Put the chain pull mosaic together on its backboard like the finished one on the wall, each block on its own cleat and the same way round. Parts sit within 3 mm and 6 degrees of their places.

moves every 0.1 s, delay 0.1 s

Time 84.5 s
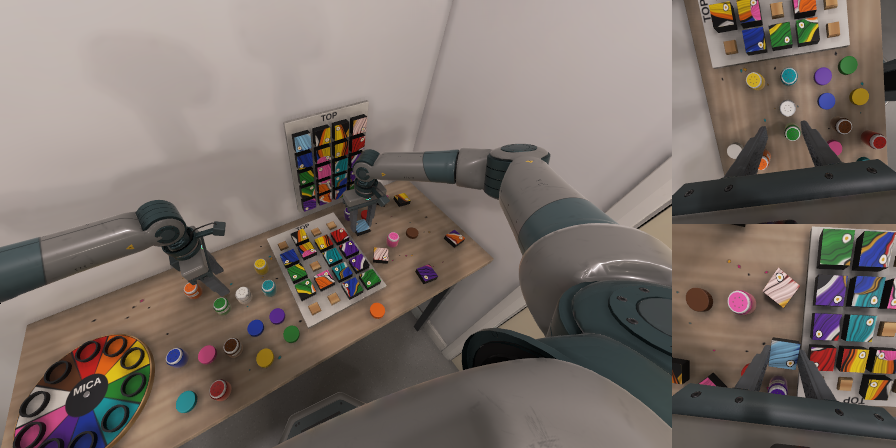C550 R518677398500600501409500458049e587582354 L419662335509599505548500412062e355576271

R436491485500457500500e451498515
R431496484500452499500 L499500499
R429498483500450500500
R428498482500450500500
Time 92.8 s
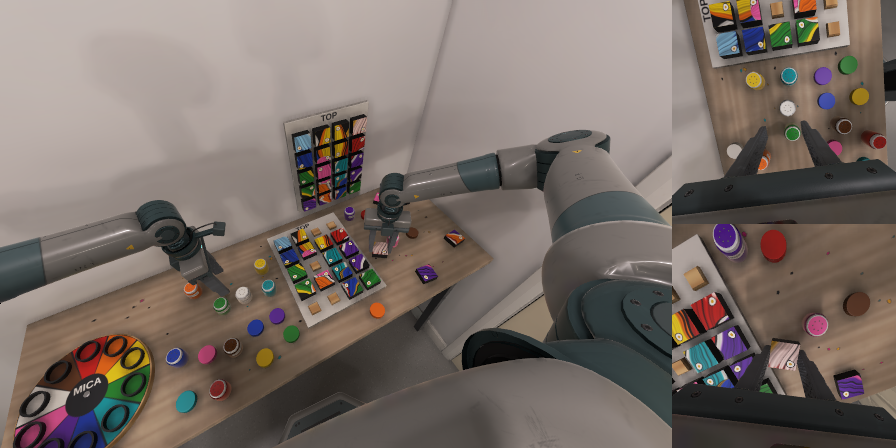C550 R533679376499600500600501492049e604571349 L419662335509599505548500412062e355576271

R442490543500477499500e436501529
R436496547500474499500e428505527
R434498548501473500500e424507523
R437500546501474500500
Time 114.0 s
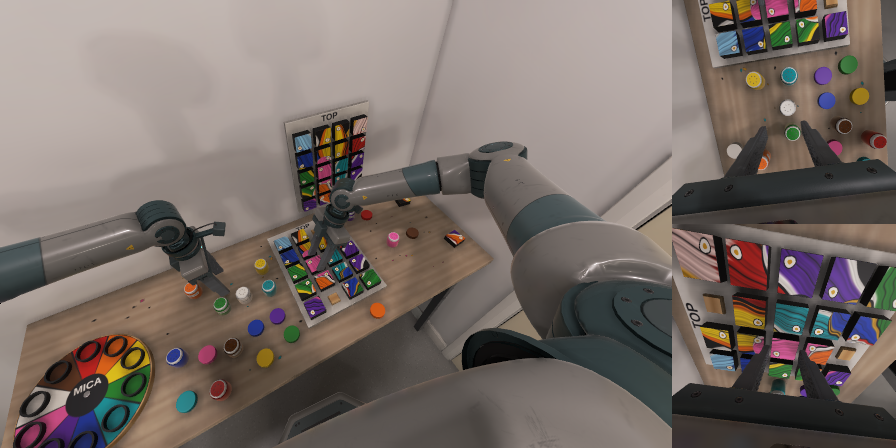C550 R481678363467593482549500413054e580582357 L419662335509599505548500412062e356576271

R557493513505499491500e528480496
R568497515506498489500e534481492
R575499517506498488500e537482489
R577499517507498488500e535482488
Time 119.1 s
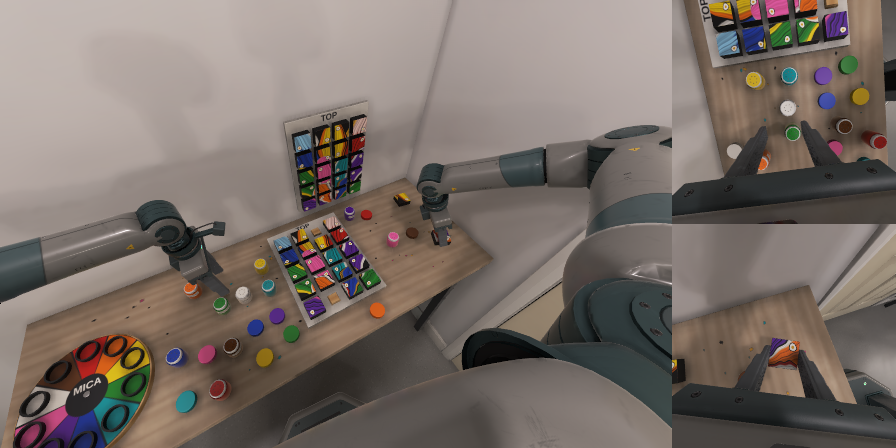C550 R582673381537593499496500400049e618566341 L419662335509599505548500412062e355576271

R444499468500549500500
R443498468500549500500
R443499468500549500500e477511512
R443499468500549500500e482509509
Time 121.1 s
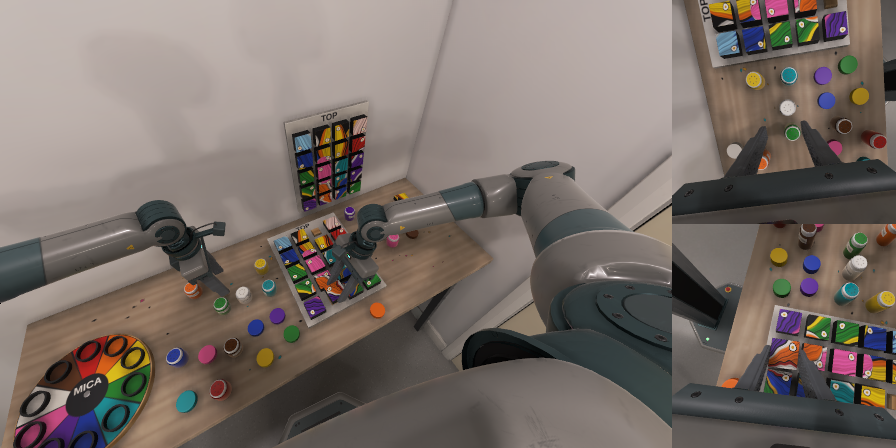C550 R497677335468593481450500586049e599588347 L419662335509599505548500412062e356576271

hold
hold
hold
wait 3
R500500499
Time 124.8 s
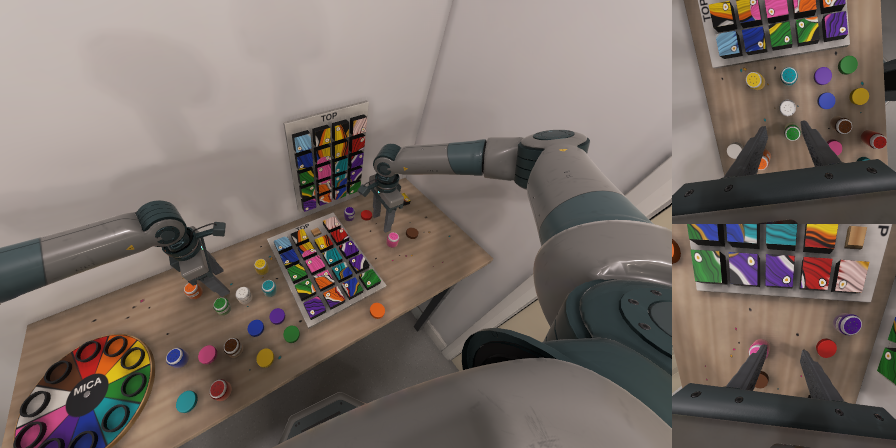C550 R539674402508600503460501592062e597574353 L419662335509599505548500412062e356576271

R542499565507502486500
R542500565507502486500
R540502562506502487500
R533510552505502489500
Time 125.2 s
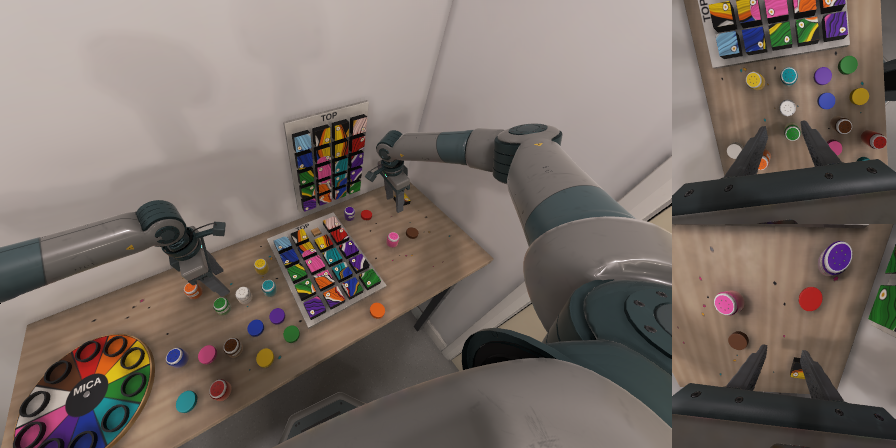C550 R554674425524597509462501593062e586574357 L419662335509599505548500412062e355576271

R525517539504501492500
R515518523504501494500
R507515510
R502509502
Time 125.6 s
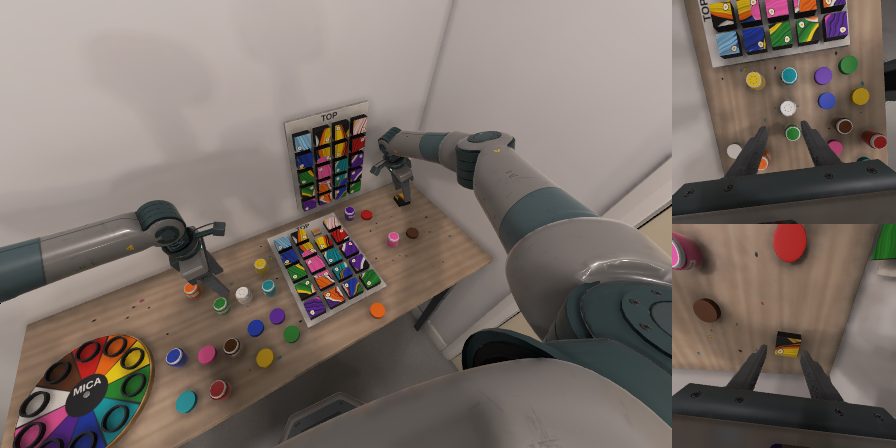C550 R564679440533594512465501594062e571580359 L419662334509599505548500412062e356576271

hold
hold
hold
hold
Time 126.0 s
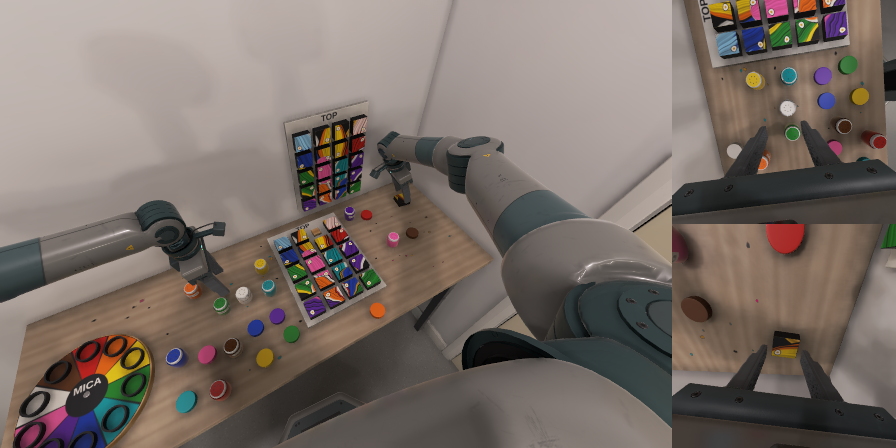C550 R564681441535593513465500594062e569582359 L419662334509599505548500412062e355576271

hold
R500499498
R500500498
R500506498
R499513499499499500500
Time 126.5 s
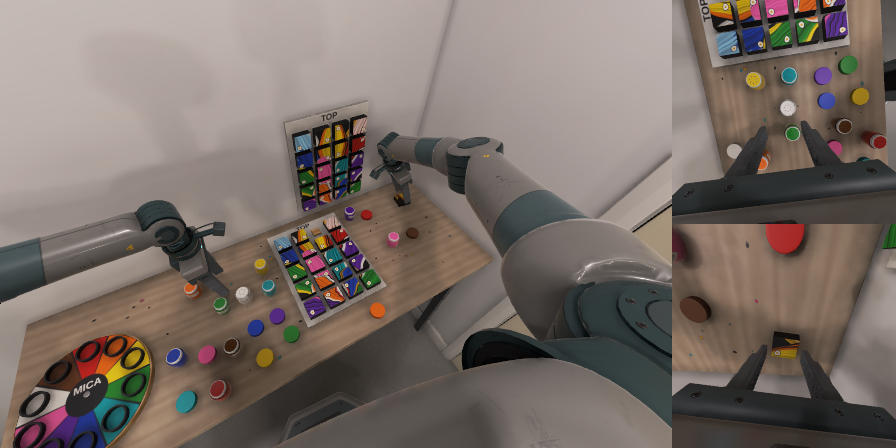C550 R564682441535593513465500594062e569582359 L419662335509599505548500412062e356576271

R500516499
R499514499
R500509498
R500504497501500500460
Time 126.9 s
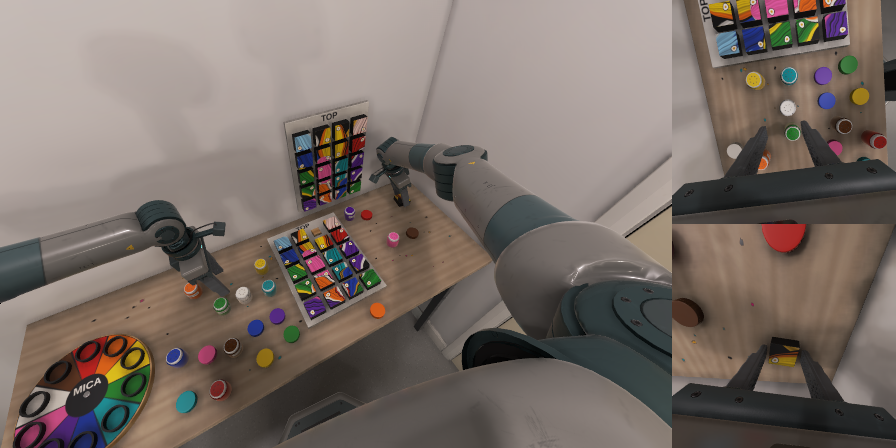C550 R564687442535593513464501593062e563586359 L419662334509599505548500412062e356576271

R501500497501500500460
R500498498501500500460
hold
hold
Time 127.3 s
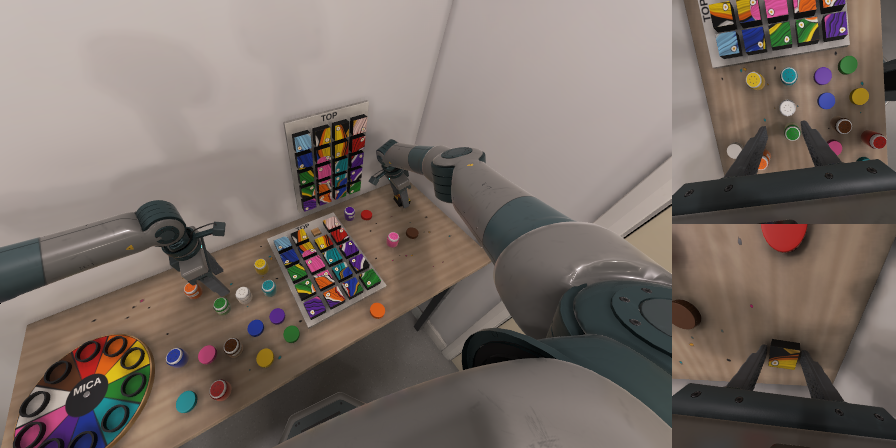C550 R564688442535593513464500593062e562588358 L419662335509599505548500412062e355576271

R500498497500500500460
R500496497500500500490
R500489497500500500490
R500479498500500500490
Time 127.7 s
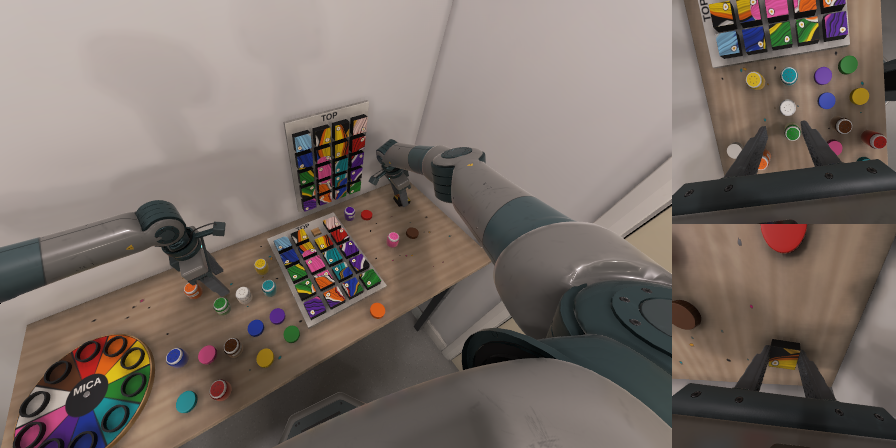C550 R564688441535593513464500593049e562587358 L419662334509599505548500412062e356576271

R496466496500495500500
R490459492500489500500
R480465487500478500500
R470477482499467500500
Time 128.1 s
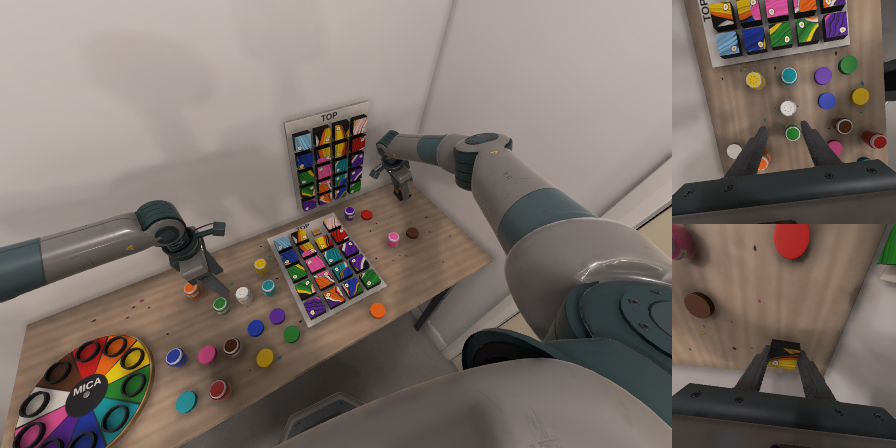C550 R562677440534593516457500590049e572580359 L419662334509599505548500412062e356576271

R462490478499458500500
R457495477499453501500e528487494
R455498476500451501500e524489494
R455498475500451501500
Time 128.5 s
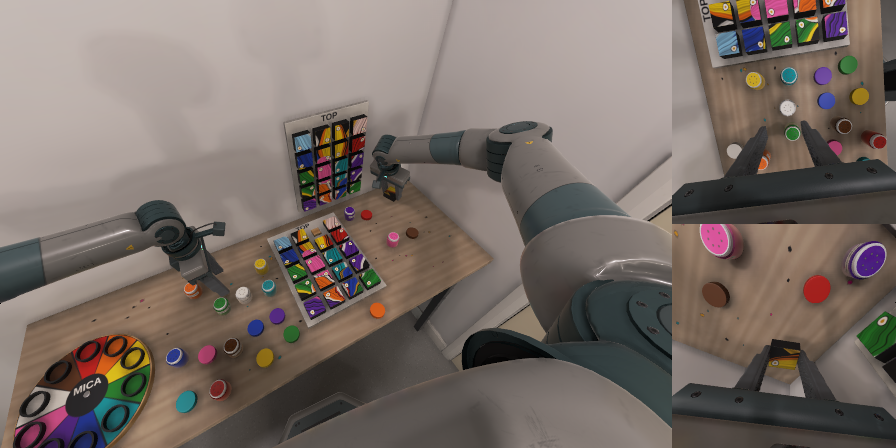C550 R549674434522593530419501558049e585573358 L419662335509599505548500412062e356576271

R455499474500451501500
R455499475499450501500
R455499476500450501500
R455499476500450501500e502494501
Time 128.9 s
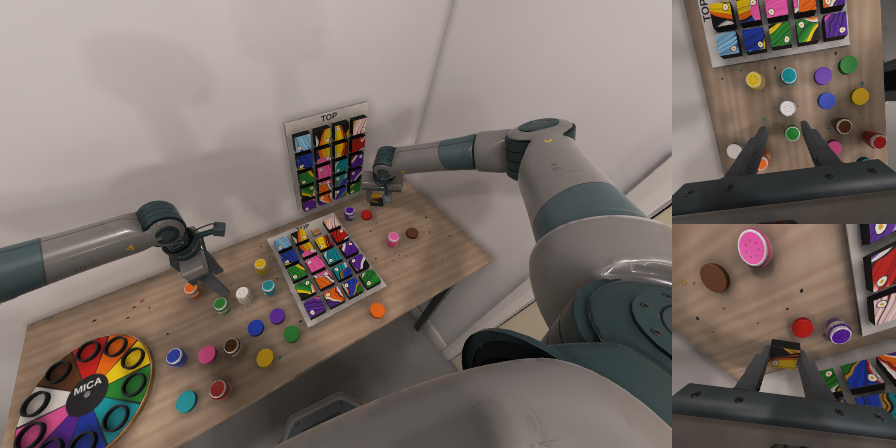C550 R534674426501593537400500502049e592570355 L419662335509599505548500412062e355576271

R456498476500451501500
R456497477500452500500
R458498477500454500500
R459498478500455501500
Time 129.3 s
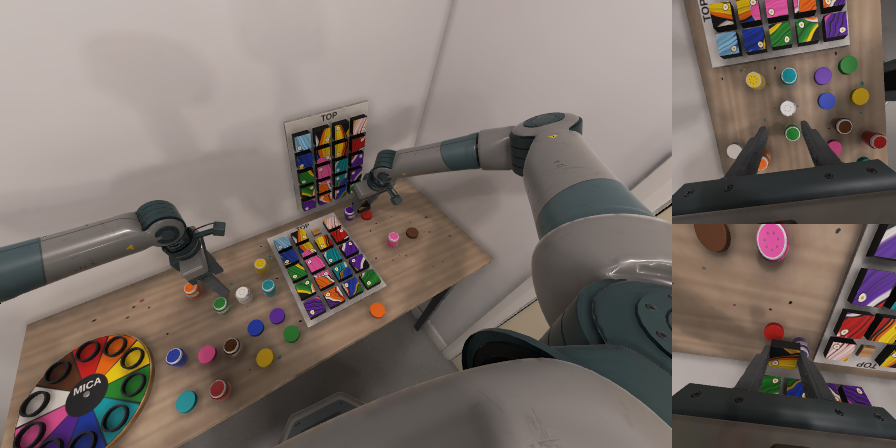C550 R518674418480593531415500447049e594568355 L419662335509599505548500412062e355576271

R461498479500457501500
R462498479500457501500
R462499479500458500500
R462499479500458500500
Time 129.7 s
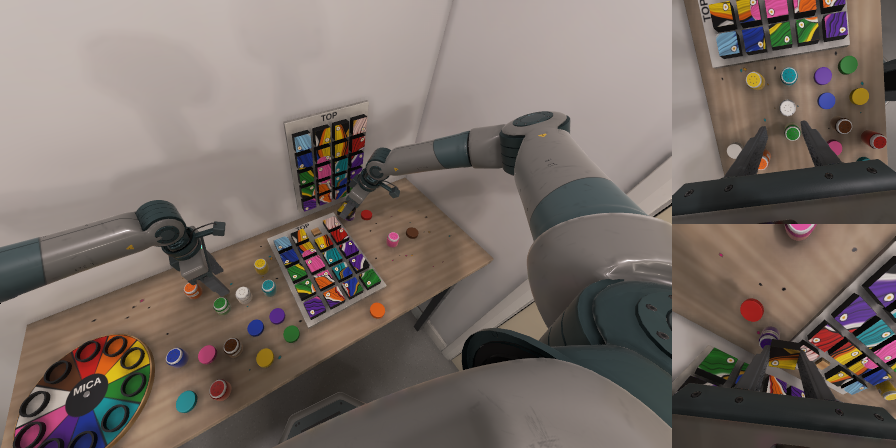C550 R505673411467593517453499412049e590568357 L419662335509599505548500412062e355576271

R461499479501457500500
R460498479501456501500
R460499478500455501500
R461501478500456501500
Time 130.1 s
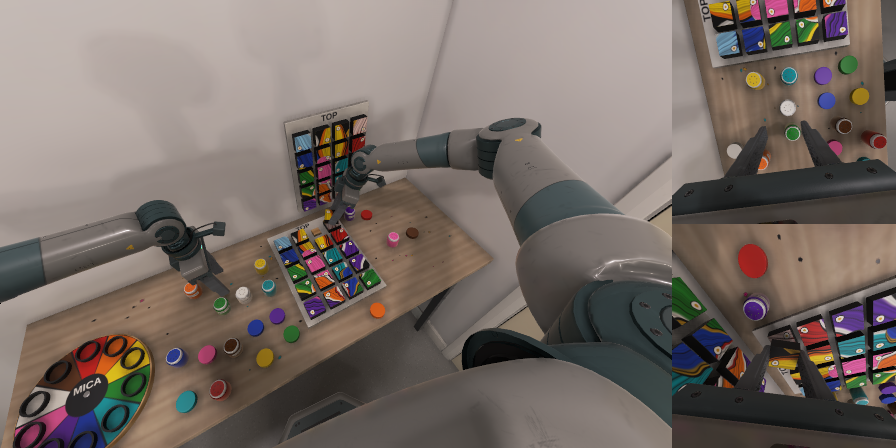C550 R492674404463593499502500400049e581572359 L419662335509599505548500412062e356576271

R466506481500462500500
R473511485501470500500
R484512490501482500500
R493511494501491500500
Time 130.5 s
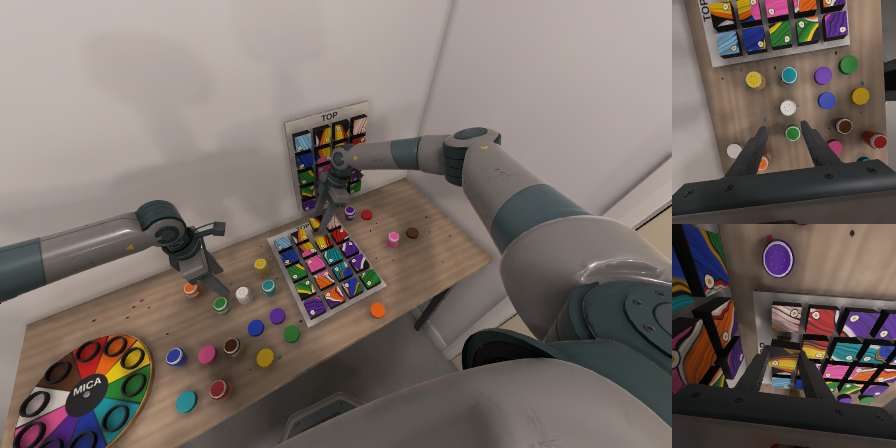C550 R481676398467593483544499410049e566578361 L419662335509599505548500412062e356576271

hold
R501502499
hold
hold
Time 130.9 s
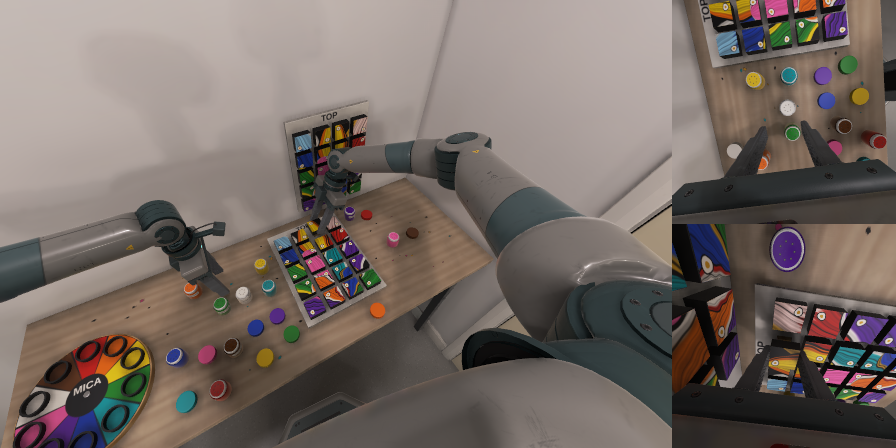C550 R479679398467593482548500412049e562580361 L419662335509599505548500412062e356576271

hold
R500506499e491504500
R500513500e488508499
R500517500
R500515499
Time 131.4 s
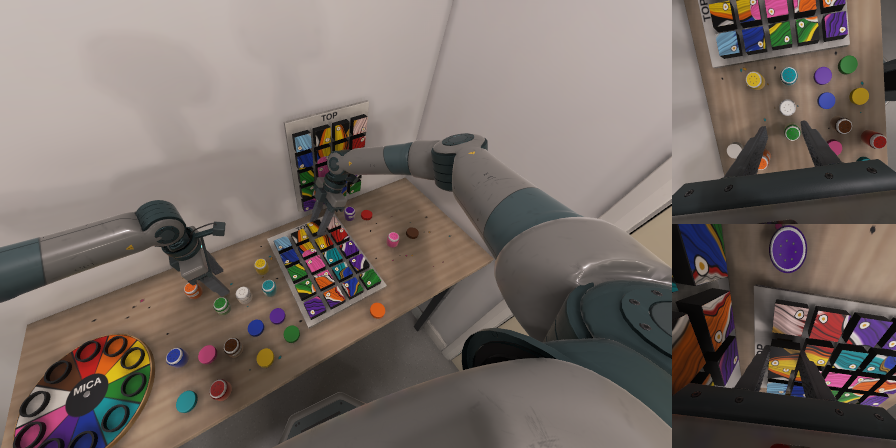C550 R479681398467593481548500413049e561581361 L419662335509599505548500412062e356576271

R500510499
R500505498500500500510
R501502499500500500504
R501499499
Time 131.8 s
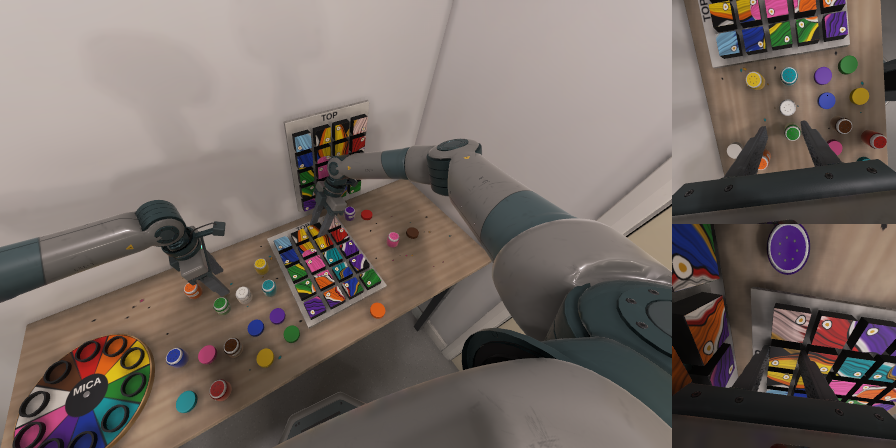C550 R479685398467593482548500412057e560584360 L419662334509599505548500412062e356576271

R501492498
R500483499
R503472499
R509465500501500499509
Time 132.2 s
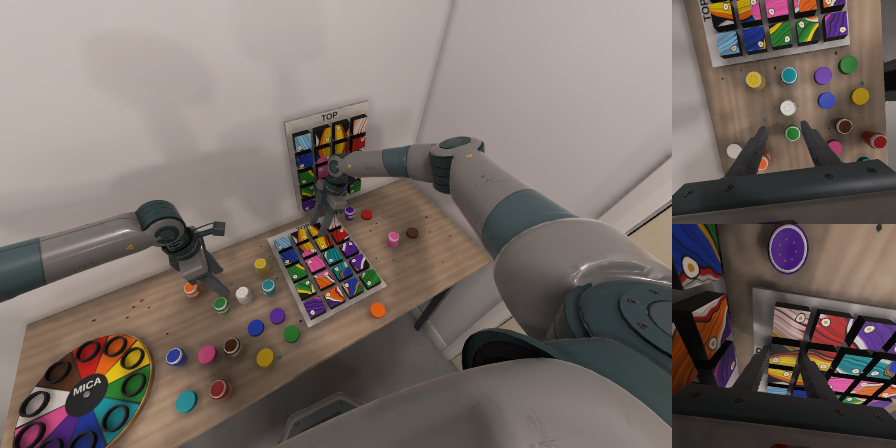C550 R479682398467593482548500412053e560583360 L419662335509599505548500412062e356576271

R525467502501500498500
R543475503502500497500
R562482506502500496500
R574485508502500496500
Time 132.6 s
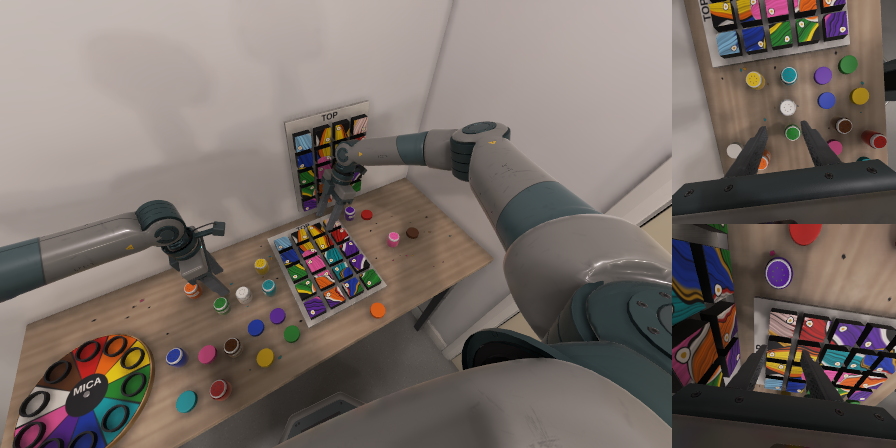C550 R489672399470594484548500412062e569575361 L419662335509599505548500412062e356576271

R580486508502500495500e548483490
R583487508503500494500e547483488
R582486508503500494500e545482486
R582487507503500494500
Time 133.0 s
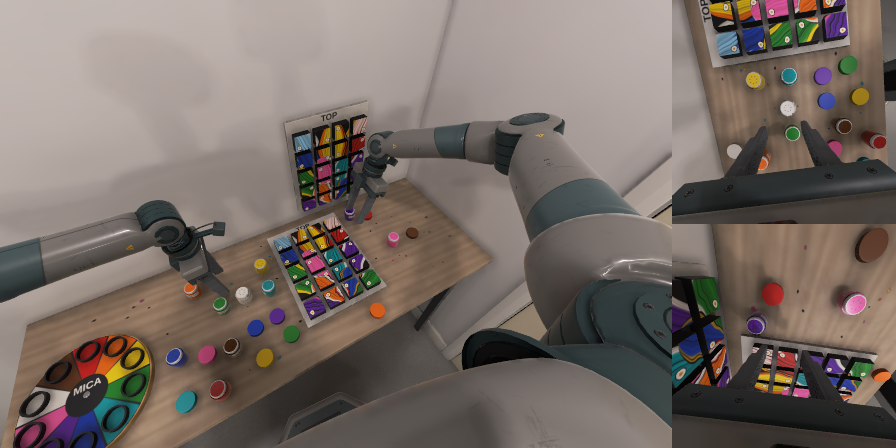C550 R516668403475596487548500412062e587569358 L419662335509599505548500412062e355576271

R579486507502500494500
R574487507502500495500
R558490505502500496500
R540493503502500497500
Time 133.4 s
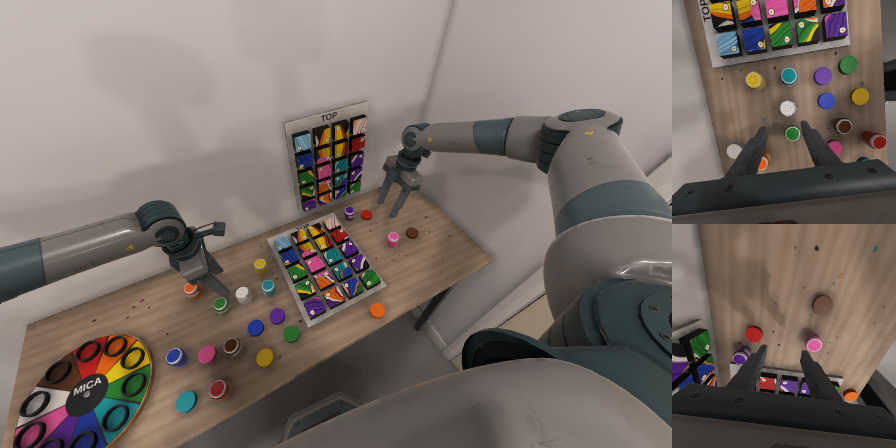C550 R543664406481598490548500412062e603564351 L419662335509599505548500412062e355576271

R521495501
hold
R501498499500500499500
hold
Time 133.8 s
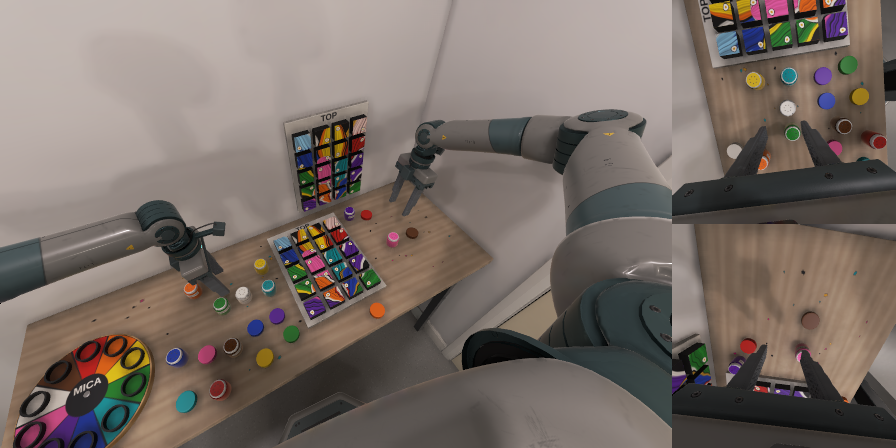C550 R551663407483598491548500412062e608563348 L419662335509599505548500412062e355576271

hold
hold
hold
hold
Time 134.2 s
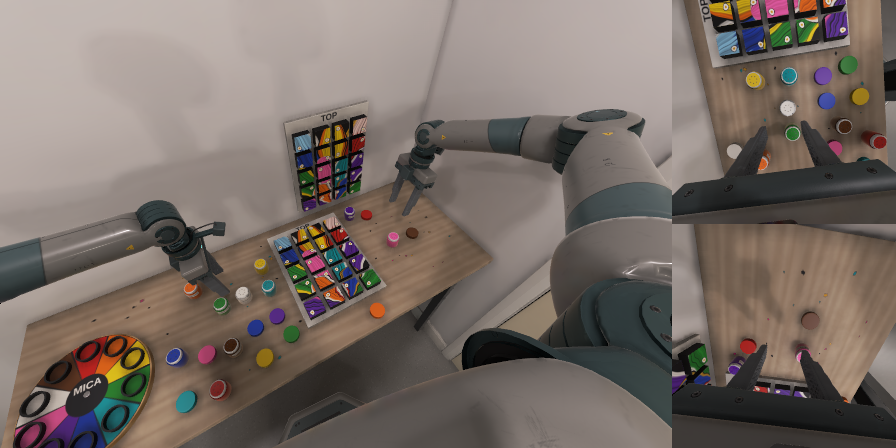C550 R551663407483598491548500412062e608563348 L419662335509599505548500412062e355576271

R499498498
hold
hold
hold
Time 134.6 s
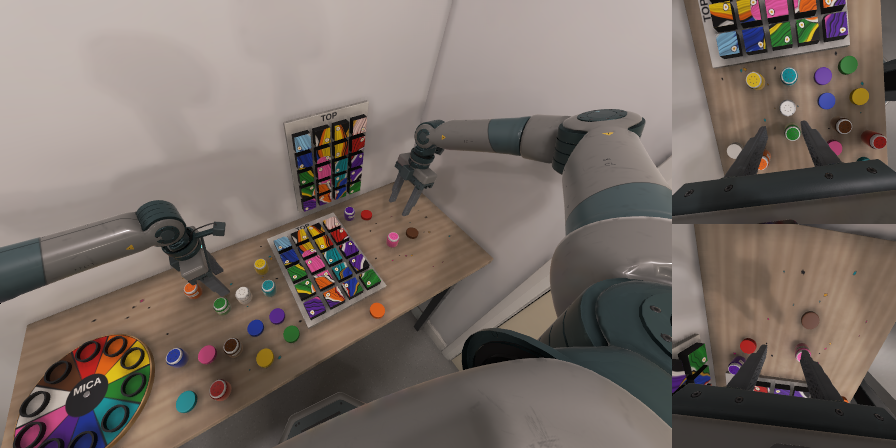C550 R551663406483598491548500412062e608562348 L419662335509599505548500412062e355576271

done
